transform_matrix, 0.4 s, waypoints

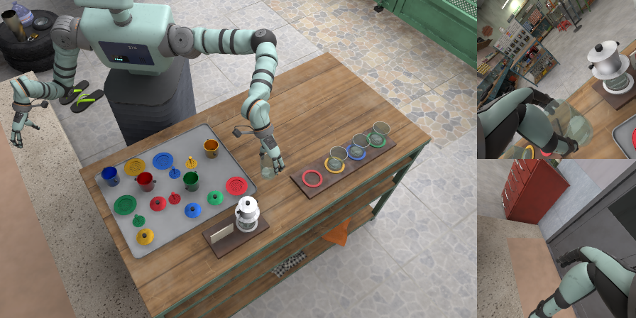R 425 -367 794, 0 0 -100, 94 -33 0, 81, tips 13 -10 103, 18 89 104, 3 90 105. L 529 585 922, 0 0 -100, -68 -73 0, 58, tips 13 -5 104, 18 -79 107, 3 -72 105. Base. Camera 1236 559 1961, -57 -6 -82, -12 99 0
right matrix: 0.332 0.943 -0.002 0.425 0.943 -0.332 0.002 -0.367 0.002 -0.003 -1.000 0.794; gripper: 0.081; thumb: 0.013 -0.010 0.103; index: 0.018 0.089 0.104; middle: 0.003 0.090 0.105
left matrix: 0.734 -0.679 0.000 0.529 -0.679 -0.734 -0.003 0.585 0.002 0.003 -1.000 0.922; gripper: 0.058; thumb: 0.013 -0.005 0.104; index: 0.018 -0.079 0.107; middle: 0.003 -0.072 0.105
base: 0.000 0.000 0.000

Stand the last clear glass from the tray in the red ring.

right matrix: 0.333 0.943 -0.003 0.425 0.943 -0.333 0.002 -0.366 0.001 -0.003 -1.000 0.794
left matrix: 0.872 -0.489 0.006 0.487 -0.489 -0.872 0.001 0.719 0.004 -0.004 -1.000 0.882; gripper: 0.043; thumb: 0.013 -0.024 0.103; index: 0.017 -0.072 0.108; middle: 0.003 -0.061 0.103
